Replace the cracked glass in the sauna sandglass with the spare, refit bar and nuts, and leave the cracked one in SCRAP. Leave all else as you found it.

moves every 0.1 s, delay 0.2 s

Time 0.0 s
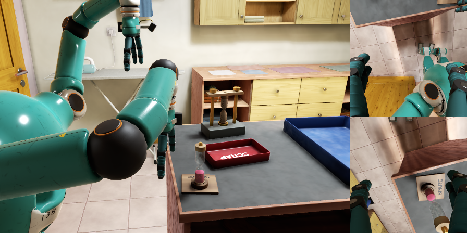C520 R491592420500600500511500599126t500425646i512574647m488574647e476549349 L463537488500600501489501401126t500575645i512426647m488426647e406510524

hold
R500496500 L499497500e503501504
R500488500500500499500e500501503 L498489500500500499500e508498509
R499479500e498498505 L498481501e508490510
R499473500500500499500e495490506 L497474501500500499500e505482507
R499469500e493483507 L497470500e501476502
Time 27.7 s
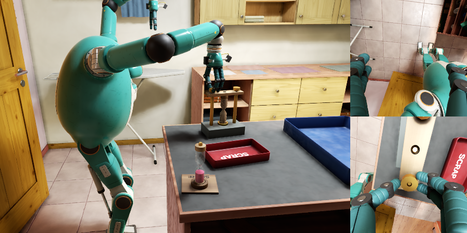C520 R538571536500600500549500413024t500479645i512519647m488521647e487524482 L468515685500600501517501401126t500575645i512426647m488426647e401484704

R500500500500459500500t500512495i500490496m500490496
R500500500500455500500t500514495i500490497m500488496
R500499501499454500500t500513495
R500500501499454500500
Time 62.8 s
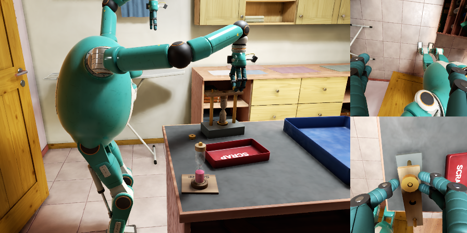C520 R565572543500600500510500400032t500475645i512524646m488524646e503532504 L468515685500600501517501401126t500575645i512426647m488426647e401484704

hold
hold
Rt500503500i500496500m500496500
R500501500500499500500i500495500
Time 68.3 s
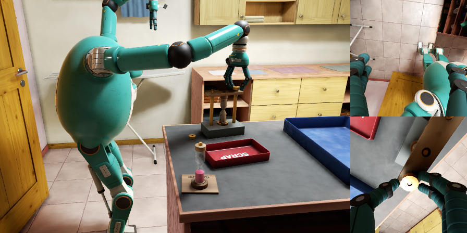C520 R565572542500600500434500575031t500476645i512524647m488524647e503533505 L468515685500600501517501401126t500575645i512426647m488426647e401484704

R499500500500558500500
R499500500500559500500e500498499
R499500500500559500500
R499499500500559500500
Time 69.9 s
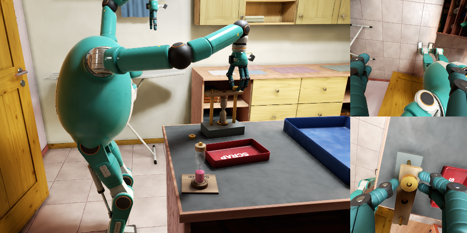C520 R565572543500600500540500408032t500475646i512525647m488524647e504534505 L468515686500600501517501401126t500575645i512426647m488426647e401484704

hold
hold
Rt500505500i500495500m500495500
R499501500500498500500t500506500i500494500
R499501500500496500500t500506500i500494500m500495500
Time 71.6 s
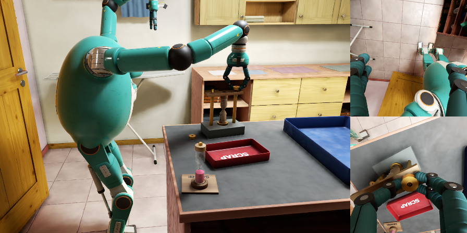C520 R564572543500600500600500495019t500482645i512518646m488518646e504535505 L468515685500600501517501401126t500575645i512426647m488426647e401484704

R500499500500455499500
R500499500500455500500
R500499500500455500500
R500499501500455500500
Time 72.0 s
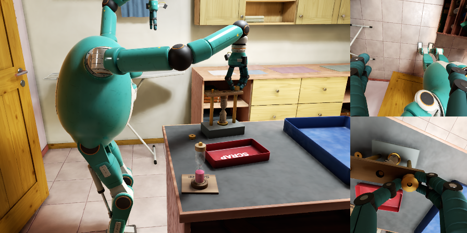C520 R564572543500600500582500558019t500481645i512518646m488518646e504535505 L468515685500600501517501401126t500575645i512426647m488426647e401484704

R500499500500454500500
R500499500500455500500
R500499500500455500500
R500500500500455500500
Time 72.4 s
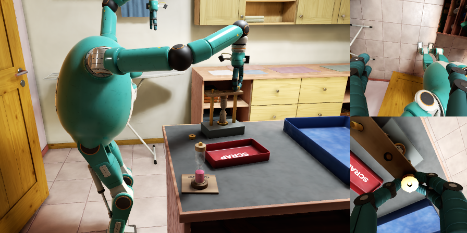C520 R564572542500600500520500598019t500482645i512518646m488518646e504535505 L468515685500600501517501401126t500575645i512426647m488426647e401484704

R500499500500455500500
R499499500500455500500
R499499501500455500500
R500499500500454500500
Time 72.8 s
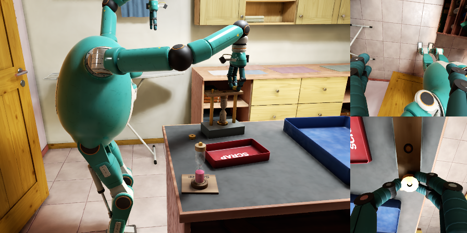C520 R565572542500600500463500593019t500481645i512518646m488518646e504535505 L468515685500600501517501401126t500575645i512426647m488426647e401484703

R500499500499454500500
R500499500499455499500
R500499500500455499500
R500499500500455500500
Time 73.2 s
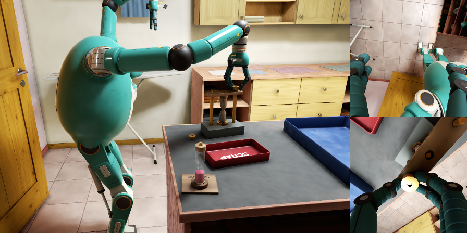C520 R565572543500600500409500542019t500481645i512518646m488518646e504535505 L468515686500600501517501401126t500575645i512426647m488426647e401484704

R500500500500454500500
R500500500500465500500
R499499499500483500500
hold
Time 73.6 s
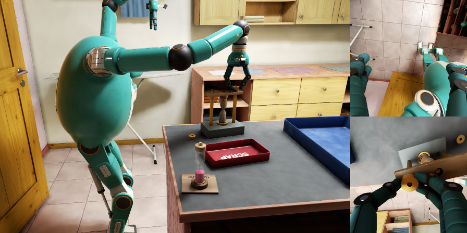C520 R565572543501600500401500485019t500481645i512518646m488518646e504535505 L468515686500600501517501401126t500575645i512426647m488426647e401484704

hold
R500499500500500500500
hold
hold
R501499500500501500500t500506498i500496499m500495499
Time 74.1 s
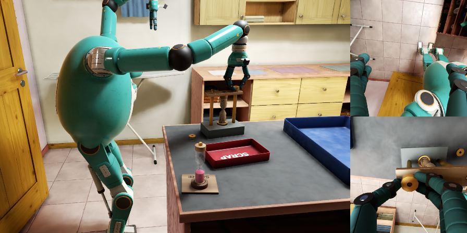C520 R565572543500600500404500471019t500481645i512518646m488518646e504535505 L468515686500600501517501401126t500575645i512426647m488426647e401484704

R501499501500502500500t500499500i500499500m500499500e500494500
R501499501500503500500t500498500i500501500m500501500e499492500
R501500501500508500500t500497500i500502500m500502500e499494499
R501500500500526500500t500497500i500504500m500504500
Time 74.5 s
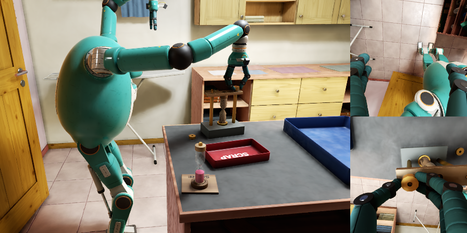C520 R565572543500600500404500472022t500480645i512519647m488519647e504534505 L468515685500600501516501401126t500575645i512426647m488426647e401484704

R500501500500545500500t500496500i500503499m500503499
R500499500500555500500i500503499m500503499
R500500499500557500500m500501500
R499501499500557500500i500501500m500501500
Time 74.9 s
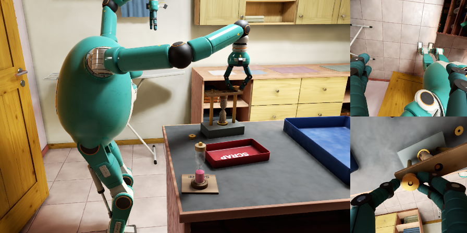C520 R565571543500600500404500529030t500476645i512523646m488523646e504533505 L468515686500600501517501401126t500575645i512426647m488426647e401484704

R499500499500557500500t500499500e499498500
R499500500500557500500
R499499500500557500500e499494499
R499502500500557501500e499494498
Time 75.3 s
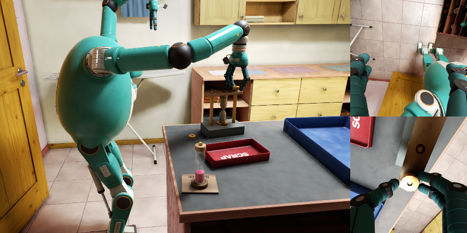C520 R565571543501600500458500591032t500475645i512524646m488524646e503533505 L468515685500600501516501401126t500575645i512426647m488426647e401483703

R500499500500557500500
R499499500500557500500i500501500
R499500500500557500500
R499500500500557500500e499498500
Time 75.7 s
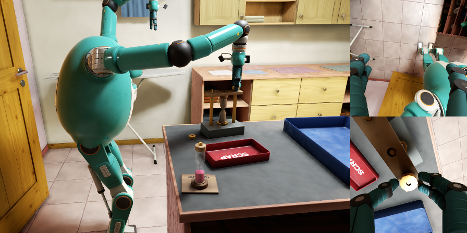C520 R564572543500600500540500592032t500475645i512524646m488524646e503532504 L468515686500600501517501401126t500575645i512426647m488426647e401484704

R500500500500557500500
R500499500500557500500
R500502501500557500500
R500500501500557500500e500499499
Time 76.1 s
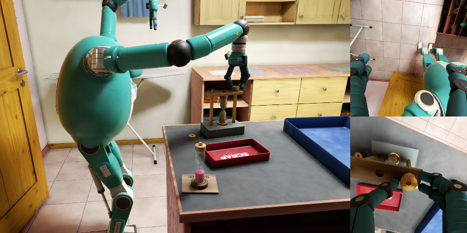C520 R564572543500600500595500531032t500475645i512525646m488524646e503532505 L468515685500600501517501401126t500575645i512426647m488426647e401483703

R500499501500557500500
R500499501500558500500
R500499501500557500500
R501500500500557500500
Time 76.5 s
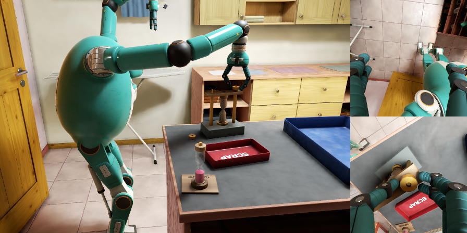C520 R564572543500600500591500459032t500475645i512525646m488524646e503532505 L468515685500600501517501401126t500575645i512426647m488426647e401484703

R501501500500558500500e500498499
R501501500500557500500
R500500500500554500500
R500498501500534500500
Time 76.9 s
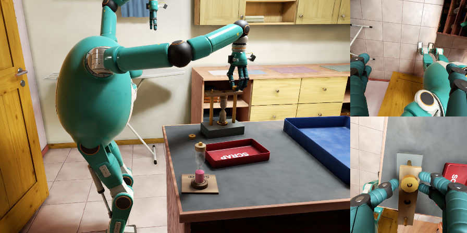C520 R565572543500600500520500402032t500475645i512525646m488524646e503532505 L468515686500600501517501401126t500575645i512426647m488426647e401484704

R500500500500512500500
hold
hold
Rt500504500i500497500m500497500
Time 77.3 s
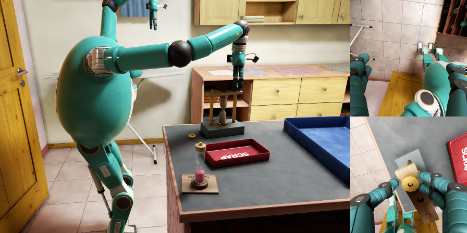C520 R565572543500600500490500400032t500475645i512525646m488524646e503532505 L468515685500600501517501401126t500575645i512426647m488426647e401484704

R500499500500499500500i500496500m500496500
R500499500500496500500t500504500
R500500501500487500500t500504500i500496500m500496500
R500500501500476500500t500504500i500496500m500496500
R499500500500466500500i500496500m500501500
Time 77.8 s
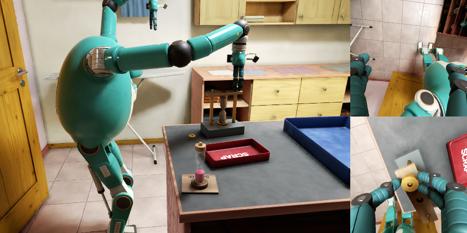C520 R565571543500600500493500400026t500478645i512522646m488521646e503532505 L468515685500600501517501401126t500575645i512426647m488426647e401484704

R499500500500458500500t500510497i500493498m500493498
R500500500500455500500t500519491i500485494m500485494
R500500500500454500500t500517492i500487495m500486495
R500500499500454500500t500514494i500489496m500488496
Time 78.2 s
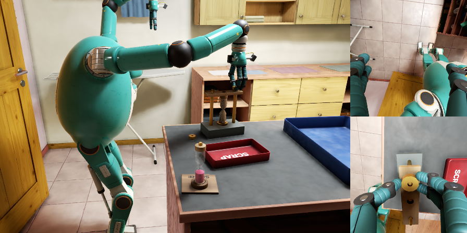C520 R564571543500600500546500411021t500481645i512520646m488519646e503532505 L468515685500600501517501401126t500575645i512426647m488426647e401484704

R500499499500454500500t500515494i500488496m500487496
R500499500500454500500t500517493i500487496m500486496
R500500500500454500500t500518493
R500500500500454500500t500517493m500487496
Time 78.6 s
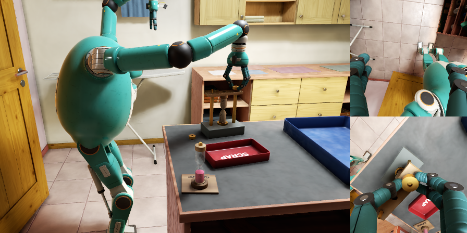C520 R564572543500600500588500452019t500482645i512519646m488518646e503533505 L468515686500600501517501401126t500575645i512426647m488426647e401484704

R500499500500453500500i500489496m500488496
R500500500500454500500t500512496i500492498m500492498
R501500500500454500500t500511496i500493498
R501500500500454500500t500512495i500492497m500491497
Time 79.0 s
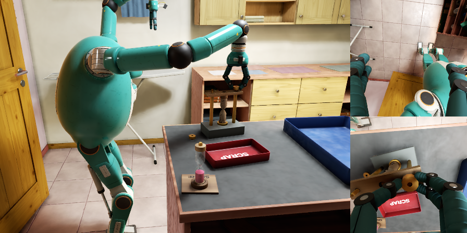C520 R564571543500600499596500527019t500482645i512518646m488518646e503533504 L468515685500600501517501401126t500575645i512426647m488426647e401484704

R500500500500454500500t500514495i500491497
R500500499500454500500m500490497
R500500500501454500500m500491497
R500500500500454500500t500509497i500495499m500494498
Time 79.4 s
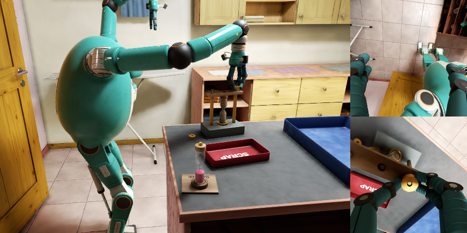C520 R564571543500600500558500581020t500481645i512518646m488518646e503534504 L468515685500600501517501401126t500575645i512426647m488426647e401484704

R501500500500454500500
R501500500500454500500
R500500500500454500500i500494498
R500499500500454500500
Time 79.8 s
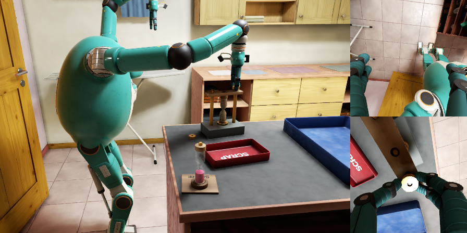C520 R564571543500600500494500600020t500481645i512519646m488518646e503534504 L468515685500600501517501401126t500575645i512426647m488426647e401484704

R500499501500454500500
R500499501500454500500
R500499501500454500500t500510497i500493498m500493498
R500498501500454500500t500512495i500492497m500492497
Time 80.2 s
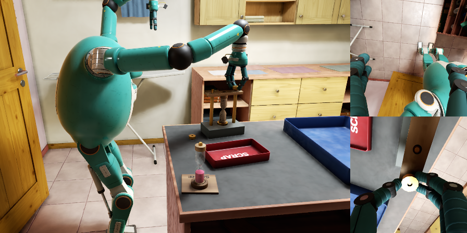C520 R565571543500600501433500574020t500481645i512519646m488519646e504534505 L468515685500600501517501401126t500575645i512426647m488426647e401484704

R500498501500454500500m500491497
R500498501500454500500
R500499501500454500500
R500499501500460500500t500513495i500491497m500490497
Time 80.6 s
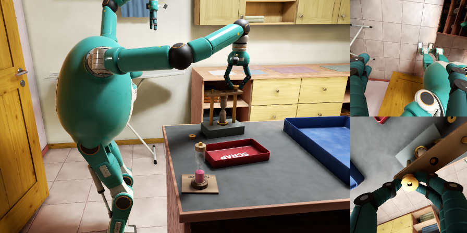C520 R565571543500600500401500516020t500481645i512518646m488518646e504534506 L468515685500600501517501401126t500575645i512426647m488426647e401484704

R500499500500476500500t500514495
hold
Rt500511496i500493497m500492497
Rt500509497i500494498m500493498
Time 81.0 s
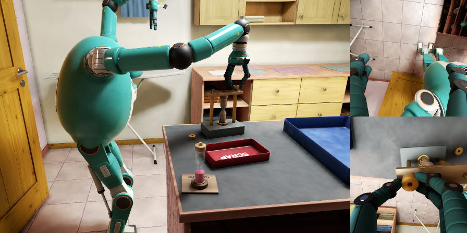C520 R565570543499600500405499469019t500482645i512518646m488518646e504534506 L468515685500600501517501401126t500575645i512426647m488426647e401484704

R500497500
R500491500e498489500
R499485499e497482500
R496480496e494480496
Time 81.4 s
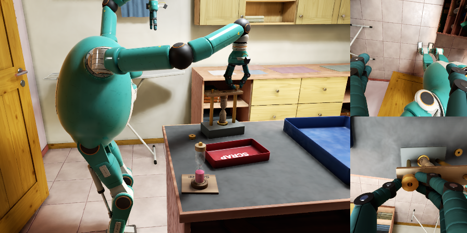C520 R565570543499600500405499470020t500481645i512519646m488519646e504534506 L468515685500600501517501401126t500575645i512426647m488426647e401484704

R489482490500501500500e491484488
R477492478500503500500t500510496i500493498m500492497e483494469
R468503469500503500500t500512496i500492498m500491497e475502456
R463515464500503500500t500513495i500491497m500490496e469507451
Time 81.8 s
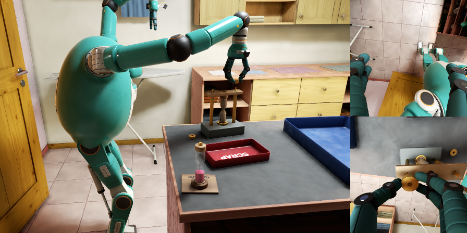C520 R562562540500600500404500471020t500481645i512519646m488519646e500526500 L468515686500600501517501401126t500575645i512426647m488426647e401484703

R464519466500503500500e466506455
R465522467500503500500
R466525469501503500500m500490497
R468529469500503500500
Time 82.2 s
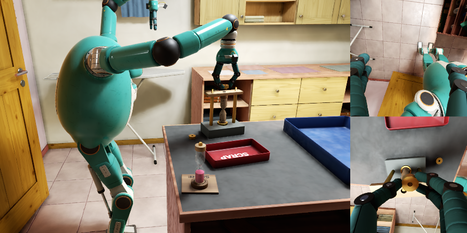C520 R547569525500600500403500475020t500482645i512519646m488518646e486528480 L468515685500600501517501401126t500575645i512426647m488426647e401484703

R470534471500503501500
R474539474500503501500
R478542479500503500500t500511496i500492498m500491497
R482546483500503500500t500510497i500493498
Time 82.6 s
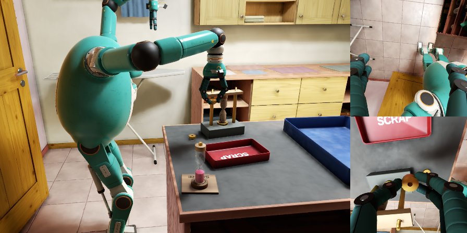C520 R534582511500600500402500480020t500482645i512519646m488519646e471529467 L468515685500600501517501401126t500575645i512426647m488426647e401484703

R487550486500503500500t500511496i500492498
R492551491500503500500t500513495i500490497m500490497
R495548495500503500500t500512495i500491497
R498540498
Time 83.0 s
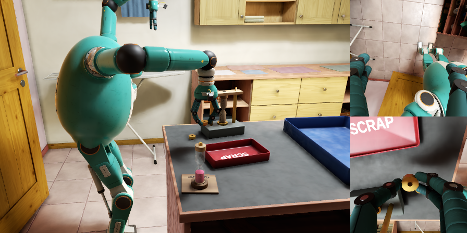C520 R527603504500600500401500484020t500482645i512519646m488519646e465532463 L468515685500600501517501401126t500575645i512426647m488426647e401484703

R500529499
R500519500500501500500t500511496i500492497
R500511500t500508498i500494498m500493498
hold
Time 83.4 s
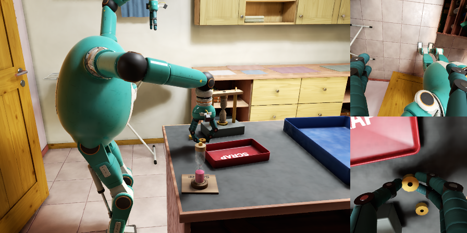C520 R526617503500600501401500486019t500482645i512519646m488519646e467537463 L468515685500600501517501401126t500575645i512426647m488426647e401484703

R500501500
Rt500508497
hold
Rt500507497i500495498m500494498
R500502500
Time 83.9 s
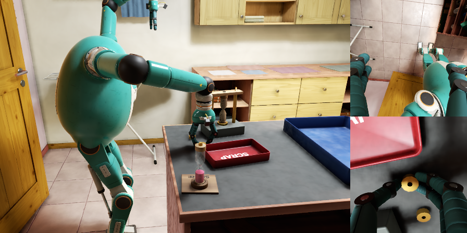C520 R526620503500600500401500487020t500481645i512519646m488519646e467538463 L468515685500600501517501401126t500575645i512426647m488426647e401484703

Rt500508497
R500502500t500509497i500494499m500493498
Rt500512496i500492498m500491497
R500502500t500514494i500490497m500489496
Rt500515494
Rt500510497i500493498m500493498
Rt500502500i500499500m500498500
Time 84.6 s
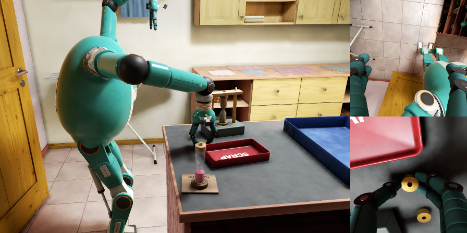C520 R526620503500600500401500487019t500482645i512518646m488518646e467538463 L468515686500600501517501401126t500575645i512426647m488426647e401484703

R500501500t500499500i500501500m500501500
R500500500t500497500i500503500m500503500
R500498500t500496500i500504500m500504500
R500491500t500494500i500506500m500506500
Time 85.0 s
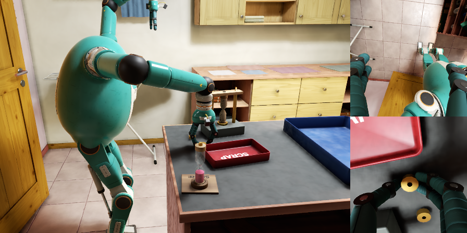C520 R526620503500600500401500487022t500480645i512520646m488519646e467538463 L468515686500600501517501401126t500575645i512426647m488426647e401484703

R500481500500502499500t500486500i500514500m500514500
R501471501500509499500t500486500i500513500m500513500
R503462501500516500500t500490500
R508455503500523500500
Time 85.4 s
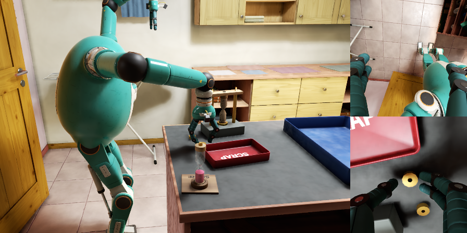C520 R526615504501600500401501490041t500470646i512529646m488529646e466536463 L468515685500600501517501401126t500575645i512426647m488426647e401484703

R514451505500527501500
R520451508500529501500
R526453510500529500500e524495514
R530457511500528500500e528495518
